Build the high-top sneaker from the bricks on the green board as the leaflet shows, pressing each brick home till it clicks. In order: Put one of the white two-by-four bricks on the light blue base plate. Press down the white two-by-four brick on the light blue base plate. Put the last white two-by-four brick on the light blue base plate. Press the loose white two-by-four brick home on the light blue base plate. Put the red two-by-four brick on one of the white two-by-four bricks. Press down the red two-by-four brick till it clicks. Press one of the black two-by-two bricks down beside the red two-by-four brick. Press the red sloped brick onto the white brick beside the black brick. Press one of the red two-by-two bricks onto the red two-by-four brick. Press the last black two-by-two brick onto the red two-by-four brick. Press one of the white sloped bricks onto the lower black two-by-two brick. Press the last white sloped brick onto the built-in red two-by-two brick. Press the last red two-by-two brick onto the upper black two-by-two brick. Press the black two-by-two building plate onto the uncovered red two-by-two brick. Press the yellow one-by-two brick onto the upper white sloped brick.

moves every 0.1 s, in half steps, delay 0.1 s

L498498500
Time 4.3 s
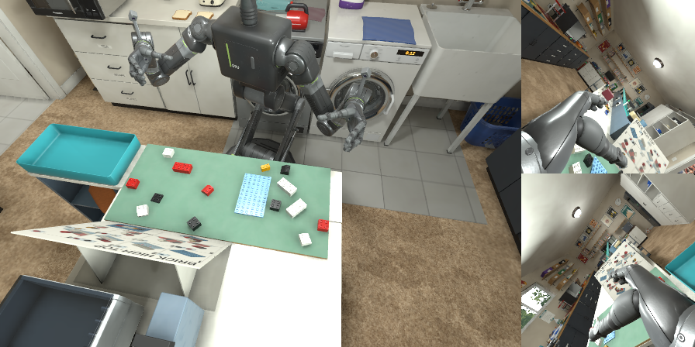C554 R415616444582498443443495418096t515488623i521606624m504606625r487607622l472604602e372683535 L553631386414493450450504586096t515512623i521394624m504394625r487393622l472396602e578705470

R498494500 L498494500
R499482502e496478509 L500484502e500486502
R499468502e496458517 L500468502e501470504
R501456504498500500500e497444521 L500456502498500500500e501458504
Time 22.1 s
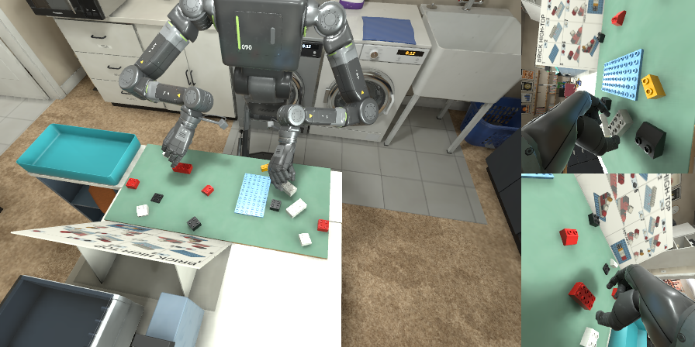C554 R427672394452587510480500402030t515516624i515578625m506543575r490540566l479539560e389640455 L521682373538584461572500570023t515479624i515427625m506456574r490460566l478461559e591660436

L500506500
L500502500
Lr500500499
hold
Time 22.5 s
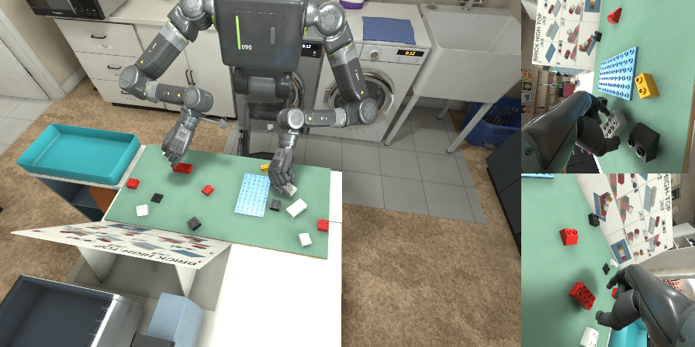C554 R427672394452587510480500402030t515516624i515578625m506543575r490540566l479539560e389640455 L521684373538584461572500570027t515482624i515424625m506456574r490460566l478461560e591660437

hold
Lt500495500i500504500
hold
Lt500495500i500504500
Lt500496500i500504500
Lt500496500i500504500
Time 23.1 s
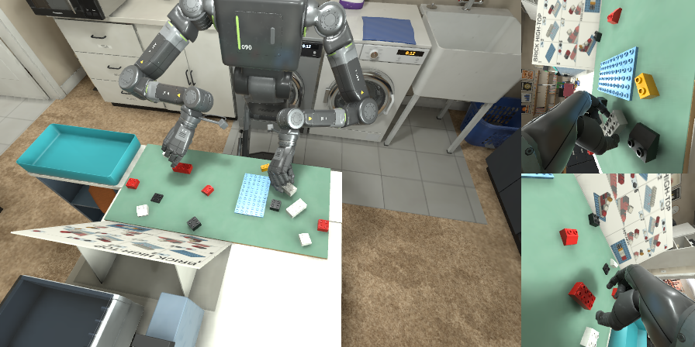C554 R427672394452587510480500402030t515516624i515578625m506543575r490540566l479539560e389640455 L521684373538584461572500570020t515477624i516428625m506456574r490460566l478461560e591660437

Lt500496500i500504500
Lt500496500i500504500
Lt499500500i499500500
Lt500494499i500506499m500500499l501500499
Lt501488497i501511497m500500497r500500497l501500497
Lt502484496i502515496
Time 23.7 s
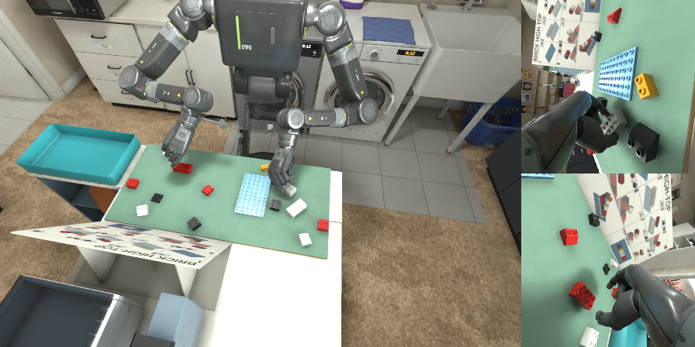C554 R427672394452587510480500402030t515516624i515578625m506543575r490540566l479539560e389640455 L521684373538584461572500570015t515474624i515431625m506457573r490460565l479461559e591660437

Lm500500497r500500497
Lt501485496i502516496m500500497r500500497l501500498
Lm500500497l501500498
Lm500500497r500500497l500500498
Li502515496m500500497r500500497l500500498
hold
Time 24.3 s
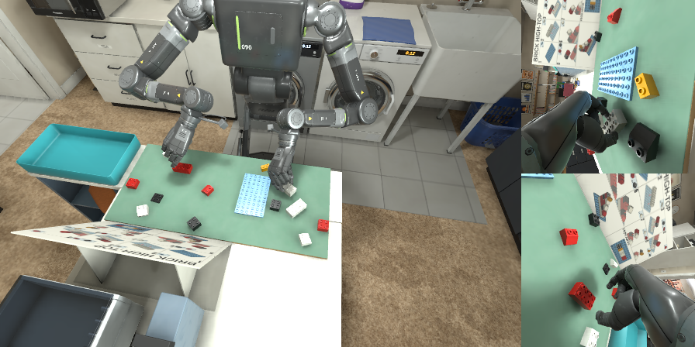C554 R427672394452587510480500402030t515516624i515578625m506543575r490540566l479539560e389640455 L521684373538584461572500570014t515473624i515432625m506456567r490460559l479460554e591660437

Lm500500497r500499497l500499498
hold
Lm500500497l500499498
hold
Lm500499498r499499499l500499499
L500496502
L498488502
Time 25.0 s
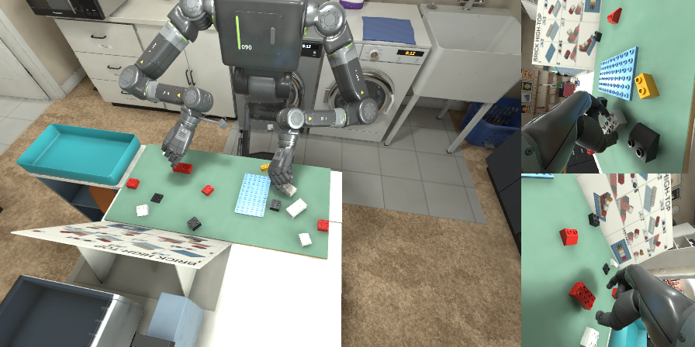C554 R427672394452587510480500402030t515516624i515578625m506543575r490540566l479539560e389640455 L521684373538584461572500570014t515473624i515432625m506456563r490459556l478459552e591660437

L492478501500504500500r500498499l500499499
L482472503500508500500
L474472505500514500500
L472478505500522500500
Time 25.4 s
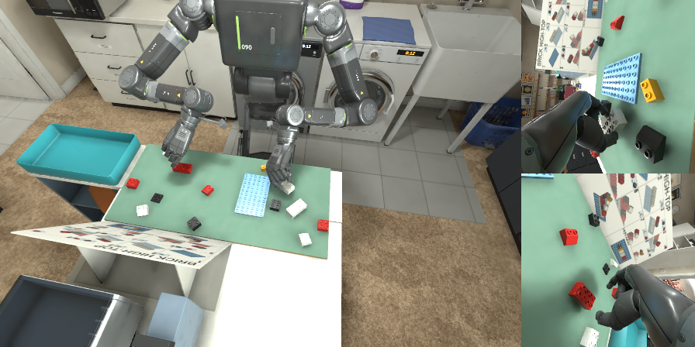C554 R427672394452587510480500402030t515516624i515578625m506543575r490540566l479539560e389640455 L518679373536584459576500565015t515473624i515432625m506455563r490457556l478458551e589660434

L472484505500530500500
L474488505500536500500
L476490504500538500500
L476492504500540502500
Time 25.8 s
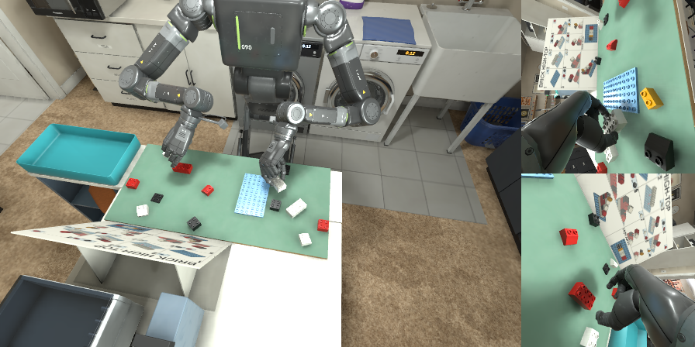C554 R427672394452587510480500402030t515516624i515578625m506543575r490540566l479539560e389640455 L511677374525584451589499545015t515473624i515432625m506455563r490457556l478458551e592656431

L474494505500540502500
L474494503500540500500
L474496503500538500500
L474498503500538502500
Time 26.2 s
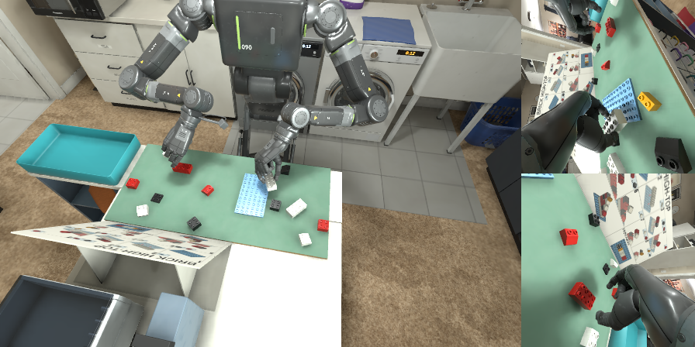C554 R427672394452587510480500402030t515516624i515578625m506543575r490540566l479539560e389640455 L505676374510584446598499518014t515473624i515432625m506455563r490457556l478458551e595651428

L474500505500538502500
L476500504500536500500
L476502502500532500500
L476504502500528502500
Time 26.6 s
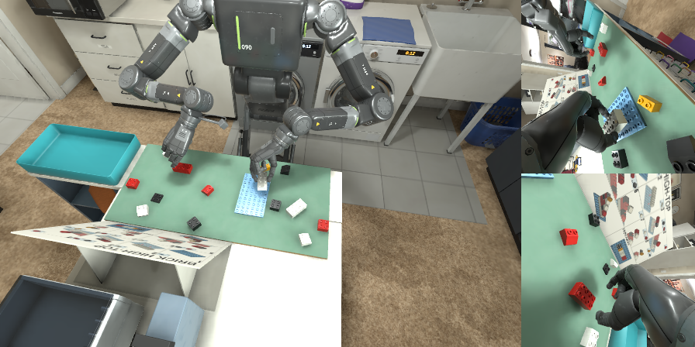C554 R427672394452587510480500402030t515516624i515578625m506543575r490540566l479539560e389640455 L499677375496584445600499492014t515473624i515432625m506455563r490457556l478458551e596647424

L476508504500520502500
L480510504500512500500
L486510503500506500500
L492506501
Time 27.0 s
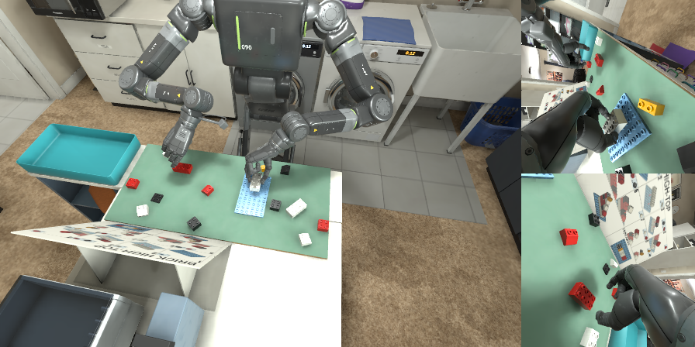C554 R427672394452587510480500402030t515516624i515578625m506543575r490540566l479539560e389640455 L495679375490584446598500482014t515473624i515432625m506455563r490457556l478458551e594647422

L496504503
hold
hold
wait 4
L505500503502502500500
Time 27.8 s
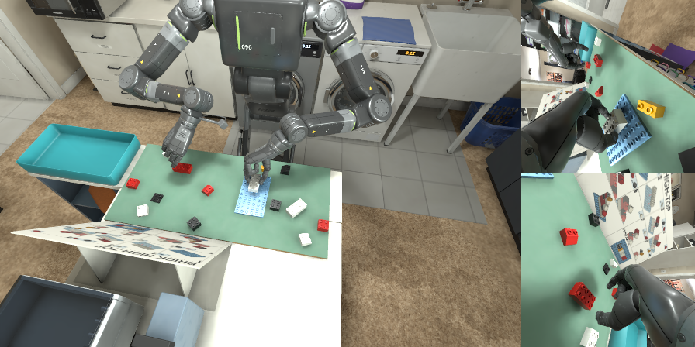C554 R427672394452587510480500402030t515516624i515578625m506543575r490540566l479539560e389640455 L494680375490584446598500481014t515473624i515432625m506455563r490457556l478458551e593647423

L507504503502502502500
L504506501
L500506502
L500506502
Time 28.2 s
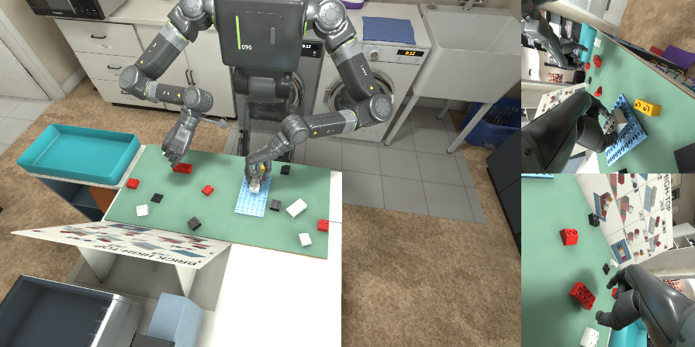C554 R427672394452587510480500402030t515516624i515578625m506543575r490540566l479539560e389640455 L495681375489584447598501481014t515473624i515432625m506455563r490457556l478458551e594647423

L500504502
L500502502
L500500502
hold
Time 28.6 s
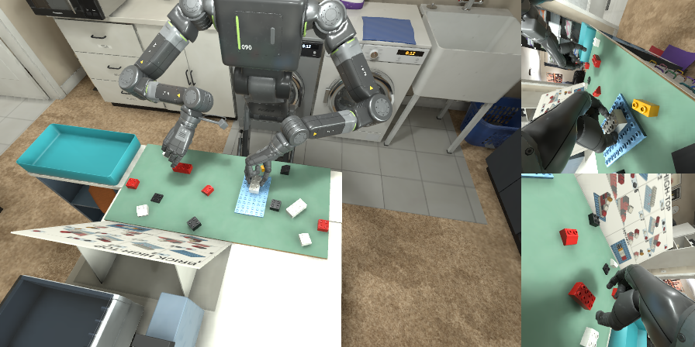C554 R427672394452587510480500402030t515516624i515578625m506543575r490540566l479539560e389640455 L495682375489584447598501481014t515473624i515432625m506455563r490457556l478458551e594647423

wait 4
Lt501492498i501508498
L502496502502500500500t501500500i500501500
L502492500510502500500t500501500i500499500
L501486496523502502500t500502500i500498500
L501480496531504504500t500502500i500498500
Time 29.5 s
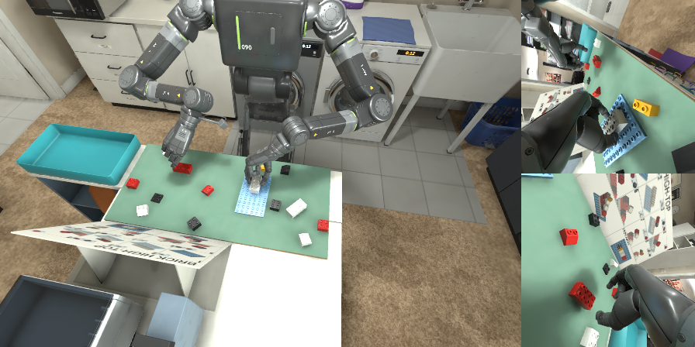C554 R427672394452587510480500402030t515516624i515578625m506543575r490540566l479539560e389640455 L495681375488588455598503480018t515475624i515430625m506455563r490457556l478458551e594646421

L503476493535504504500i500498500
L513480483537504503500t500502500i500499500m500501503r500501502l500501501
L522488474537504503500m500501506r500504503l501503503
L525494469538504505500m500500507r500501505l501502506
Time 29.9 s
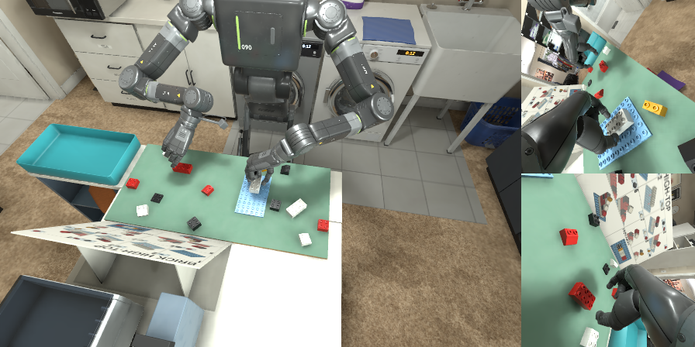C554 R427672394452587510480500402030t515516624i515578625m506543575r490540566l479539560e389640455 L497678372485597480597511479020t515477624i515429625m506456565r490458557l478459552e591642416

L520498476536504506500m500500506r500501504l501501504
L512504488523502502500m500500506r500498505l500500503
L504512497508500501500m500501504r500501505l500500502
L500518502m500500502
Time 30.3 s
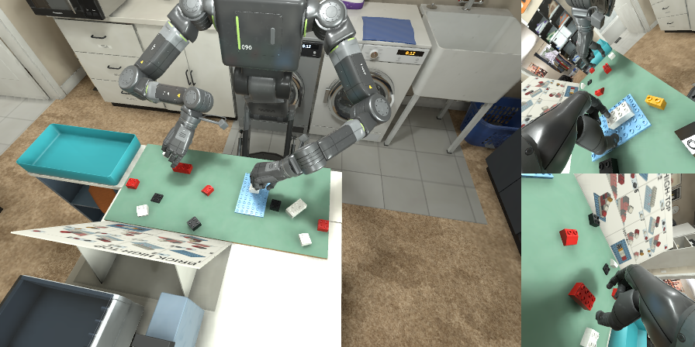C554 R427672393452587510480500402030t515516624i515578625m506543575r490540566l479539560e389640455 L500679369482598497596517480020t515478624i515429625m506457573r490459563l478460557e588641414

L501522504m500500501r500501503l500500502
L502524502i500499500
L502528502
L502528502l501500501
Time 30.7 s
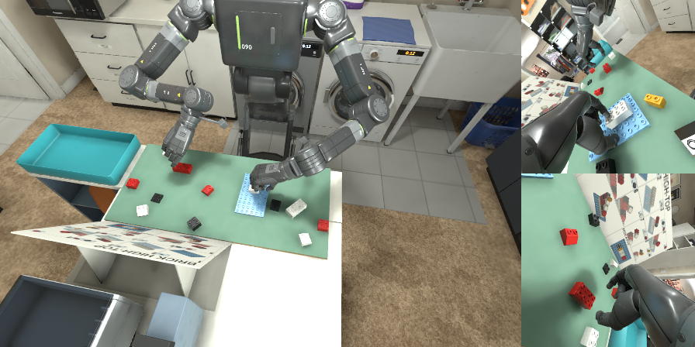C554 R427672394452587510480500402030t515516624i515578625m506543575r490540566l479539560e389640455 L500680369480598496596519480020t515478624i515428625m506457574r490460566l478460558e588642415

L502524502
L502508502i500500501
L503490504l500501501
L501482508i500500501
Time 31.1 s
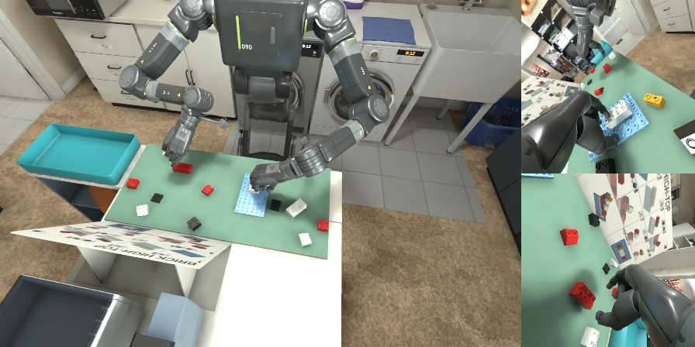C554 R427672394452587510480500402030t515516624i515578625m506543575r490540566l479539560e389640455 L500680369481598497596518480020t515478624i515427625m506457574r490460566l479460559e588642415

L503480516
L506486535i500501500
L511494547
L508504535
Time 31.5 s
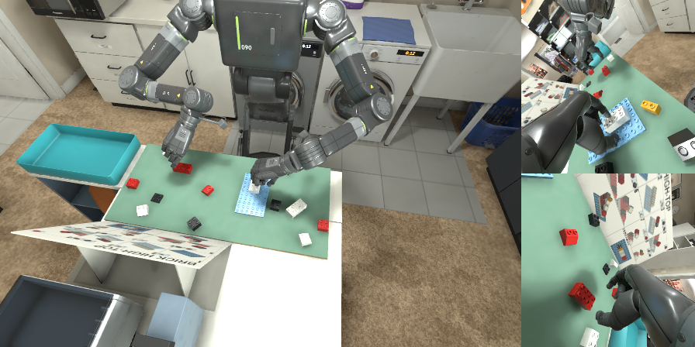C554 R427672394452587510480500402030t515516624i515578625m506543575r490540566l479539560e389640455 L501678375482598496596517480020t515478624i515428626m506457574r490460566l479461560e592642417

L503514516
L499520504
L500522502
R500498502 L502524502e500502500
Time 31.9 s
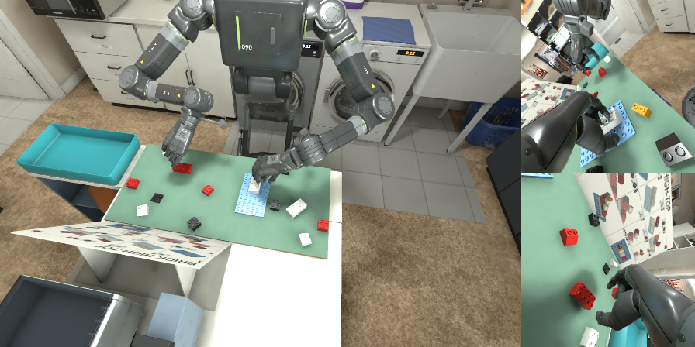C554 R427672394452587510480500402030t515516624i515578625m506543575r490540566l479539560e389640455 L501680377481598496596518480020t515478624i515428625m506457574r490460566l479461560e593643419

L502526502
L502528500
L502524500
L502506500
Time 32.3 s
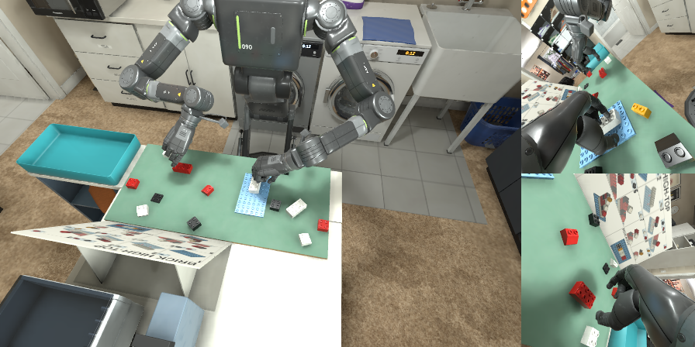C554 R427672394452587510480500402030t515516624i515578625m506543575r490540566l479539560e389640455 L501681377479598496596519480020t515478624i515428625m506457574r490460566l479461560e593643418

L502490500
L502482498
L503478493
L506482487
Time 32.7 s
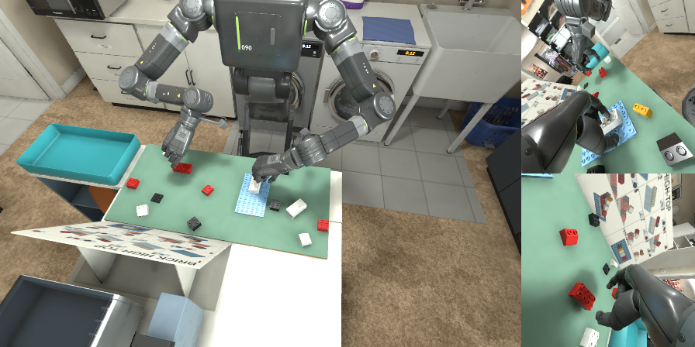C554 R427672393452587510480500402030t515516624i515578625m506543575r490540566l479539560e389640455 L502678376482598497596517480020t515478624i515428626m506457574r490460566l479461560e593641417

L507490480
L503502483
L501512492
L500518500
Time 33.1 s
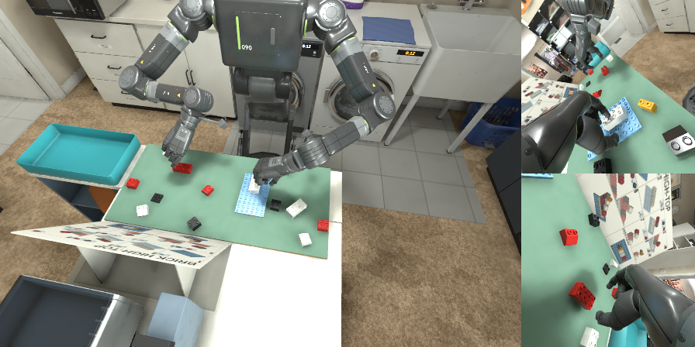C554 R427672394452587510480500402030t515516624i515578625m506543575r490540566l479539560e389640455 L502678373482598497596517480020t515478624i515428626m506457574r490460566l479461560e592641416

L502522502
L502522502
L502522502
L504524501
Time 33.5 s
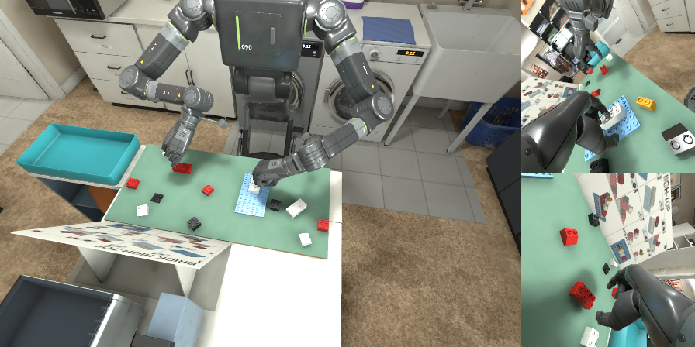C554 R427672394452587510480500402030t515516624i515578625m506543575r490540566l479539560e389640455 L502680373480598496596518480020t515478624i515428625m506457574r490460566l479461560e592642417

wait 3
Li500502500
hold
hold
L504526499i501503501
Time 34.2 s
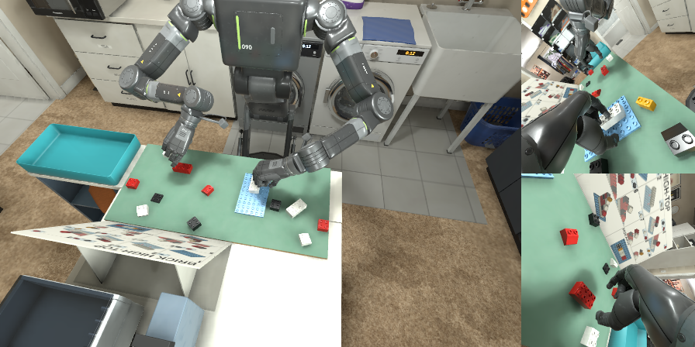C554 R427672394452587510480500402030t515516624i515578625m506543575r490540566l479539560e389640455 L502681373479598496596519480021t515478624i515427625m506457574r490460566l479461560e592642417

L504528499
hold
L502526502
hold
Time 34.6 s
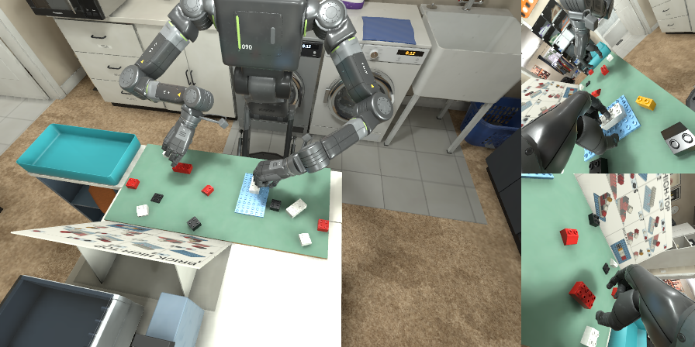C554 R427672394452587510480500402030t515516624i515578625m506543575r490540566l479539560e389640455 L502681373479598496596520480020t515478624i515429625m506457574r490460566l479461560e592643417

hold
hold
Li500500501
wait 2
L502514502
L500500502i500499501
L498490502
L500482502
L502478500
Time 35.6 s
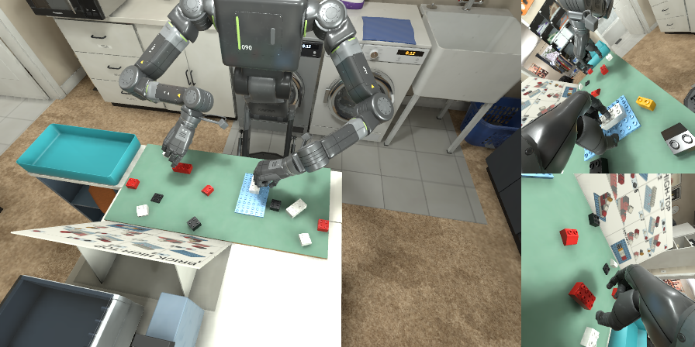C554 R427672394452587510480500402030t515516624i515578625m506543575r490540566l479539560e389640455 L502680373482598497596517480020t515478624i515428626m506457574r490460566l479461560e592642416

L504478499i500500499
L513476494498502498500
L522472486496506499500
L527476481490512500500
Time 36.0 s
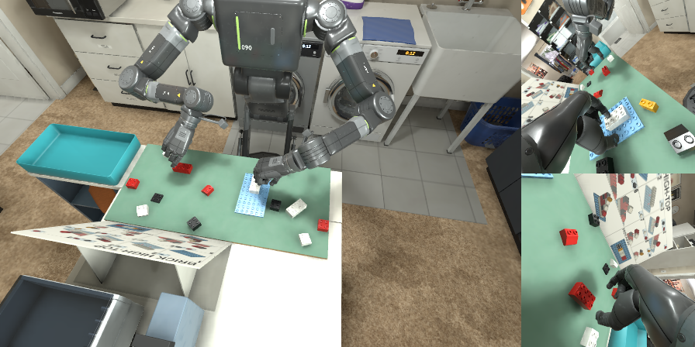C554 R427672394452587510480500402030t515516624i515578625m506543575r490540566l479539560e389640455 L504675372483598496596516478020t515478624i515428625m506457574r490460566l479461560e593639415

L529484482484518501500
L529488482480524500500
L529490482478526500500
L531494482478526502500
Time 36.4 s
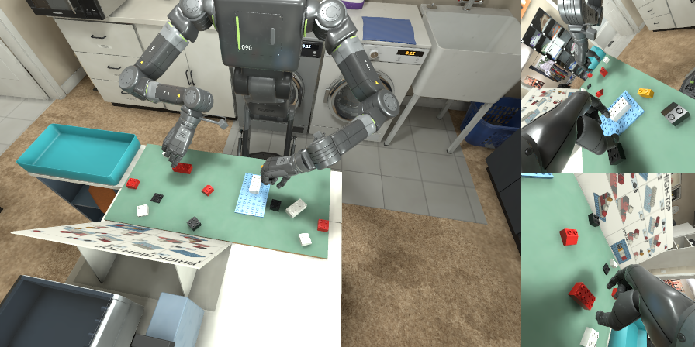C554 R427672394452587510480500402030t515516624i515578625m506543575r490540566l479539560e389640455 L510672367481597486592513463020t515478624i515428625m506457574r490460566l479461560e594637415

L533498482478526504500
L533498480476526504500
L533500480477526506500
L533502480477528508500
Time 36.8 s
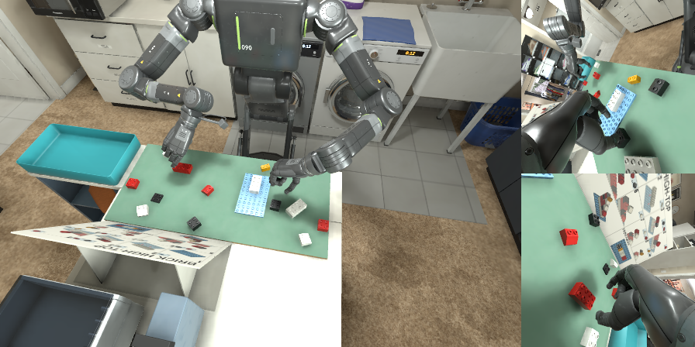C554 R427672394452587510480500402030t515516624i515578625m506543575r490540566l479539560e389640455 L516671362474593474583508445020t515478624i515428625m506457574r490460566l479461560e596636416

L533502482479528508500
L531502480479526508500
L529506482481524510500
L527508483485520509500
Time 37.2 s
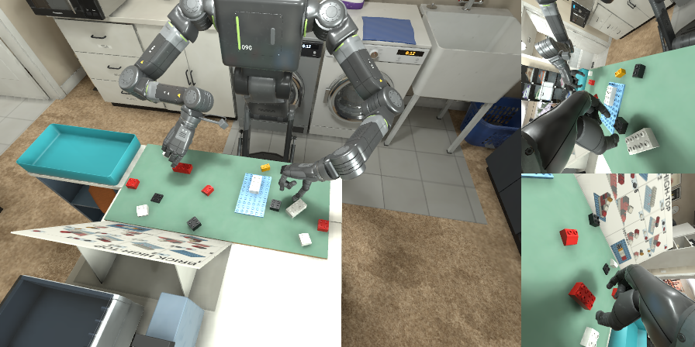C554 R427672394452587510480500402030t515516624i515578625m506543575r490540566l479539560e389640455 L523672357463587467570503429020t515478624i515428625m506457574r490460566l479461560e597636416

L527510483489514506500e502494498
L522512486492510503500
L516512489494506501500
L507508495
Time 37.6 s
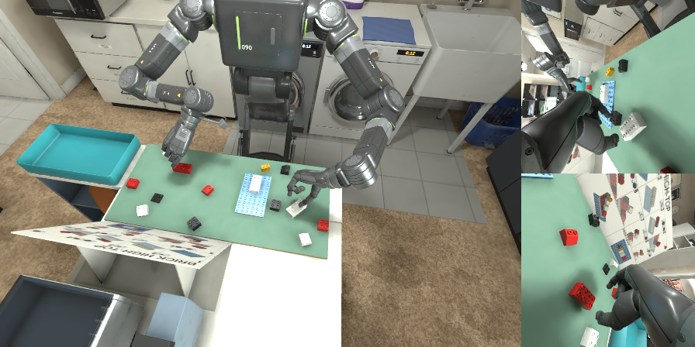C554 R427672394452587510480500402030t515516624i515578625m506543575r490540566l479539560e389640455 L528675353455582465563501422020t515478624i515428625m506457574r490460566l479461560e597636416

L504504499
hold
hold
hold
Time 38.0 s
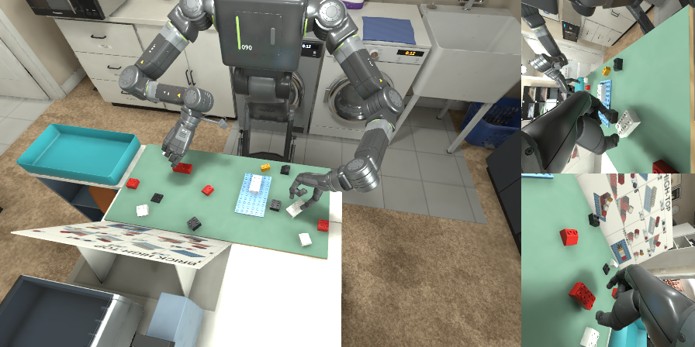C554 R427672394452587510480500402030t515516624i515578625m506543575r490540566l479539560e389640455 L529676353456582464562500422020t515478624i515428625m506457574r490460566l479461560e597636416

hold
hold
L498496502
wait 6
L498510502t500504500i499496500
L498522500500500502500
L500532500i500497500
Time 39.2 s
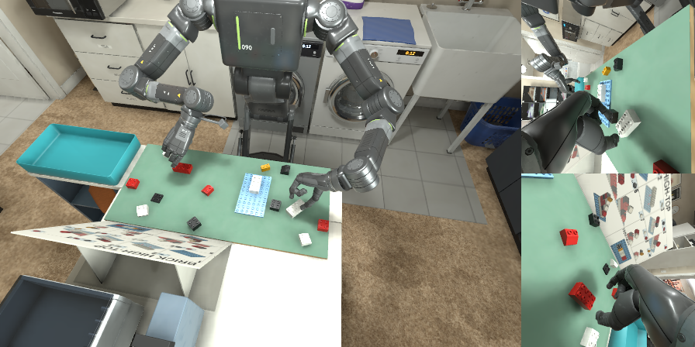C554 R427672394452587510480500402030t515516624i515578625m506543575r490540566l479539560e389640455 L528677353456582465562500422023t515479624i515426625m506457574r490460566l479461560e596637416

L500532502
L500524502
L498514502
L498506502
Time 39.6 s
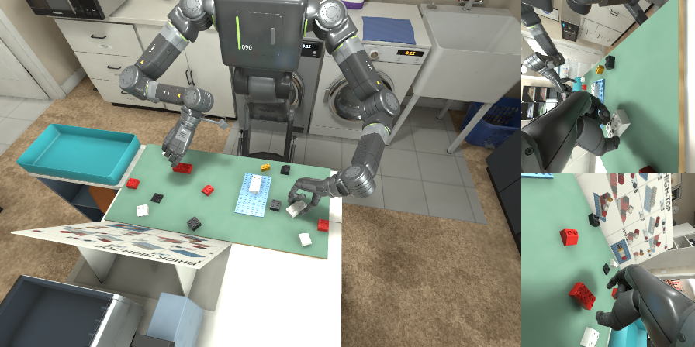C554 R427672394452587510480500402030t515516624i515578625m506543575r490540566l479539560e389640455 L528683352455582465562501422026t515481624i515425625m506457574r490460566l479461560e595639417

hold
L500500502
hold
hold
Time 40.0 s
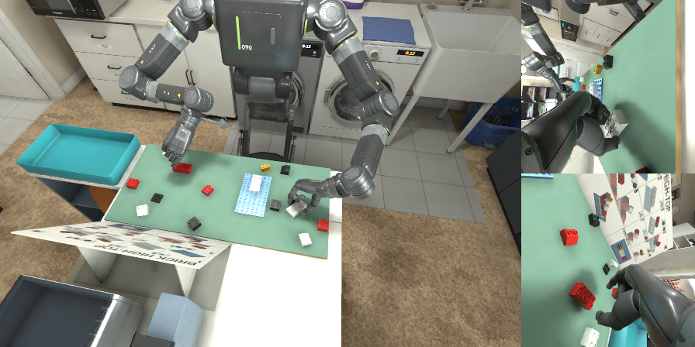C554 R427672394452587510480500402030t515516624i515578625m506543575r490540566l479539560e389640455 L528684352455582465562501422026t515481624i515425625m506457574r490460566l479461560e595639417

hold
Lt501494500i500505500
hold
Li500505500
Lt500496500i500505500
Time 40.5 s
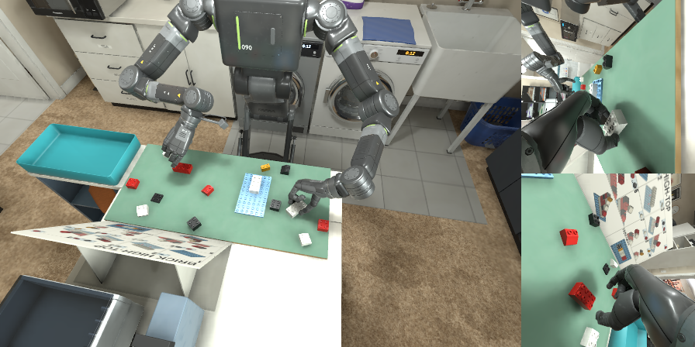C554 R427672394452587510480500402030t515516624i515578625m506543575r490540566l479539560e389640455 L528684352455582465562501422018t515476624i515429625m506457574r490460566l479461560e595639417

Lt500496500i500505500
Li500505500
Li500504499
Lt500492498i501509498m500500498r500500498l500499498
L500498502t501486496i502515496m500500497r500500497l501500497
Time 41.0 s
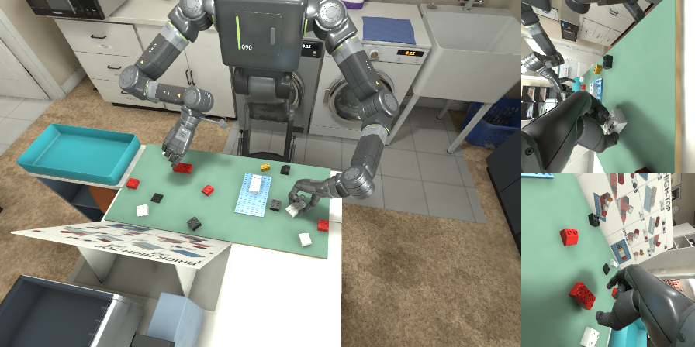C554 R427672394452587510480500402030t515516624i515578625m506543575r490540566l479539560e389640455 L528684352455582465562501422015t515475625i515432625m506457573r490460566l479461560e595639417

Lt501484496i502515496m500500497
Lt501483496i502516496m500500497r500500497l501499497
Lt501484496m500500497r500500497l501499497
L498490502m500500497
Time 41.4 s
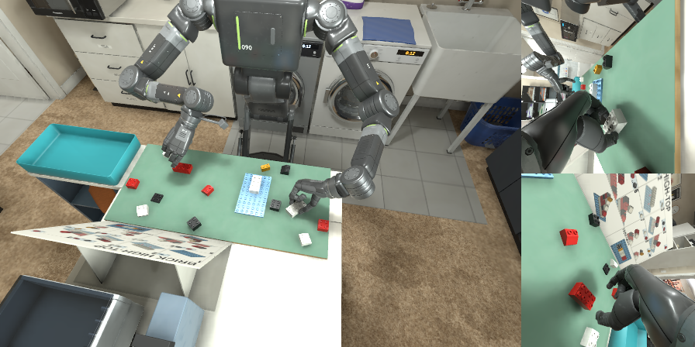C554 R427672394452587510480500402030t515516624i515578625m506543575r490540566l479539560e389640455 L528684352455582465562501422014t515473624i515432626m506457569r490460562l479460556e595639417

L498482502i502516495m500500497r500500497l500500498
L492468503498498498500
L485458505500494500500m500500497r500500497l500500498
L471454507500486500500
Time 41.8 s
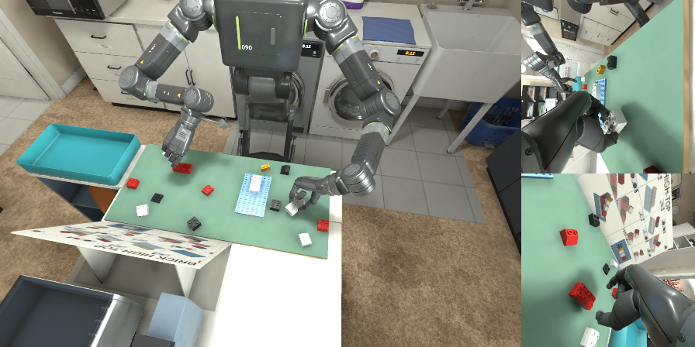C554 R427672394452587510480500402030t515516624i515578625m506543575r490540566l479539560e389640455 L527679353456582464564500423014t515474624i515433625m507457566r490460559l479460553e596638417

L461454509500478500500
L452460513500470500500m500499498r499499498l500499499
L441464513500466500500
L435472514500466500500e500498500
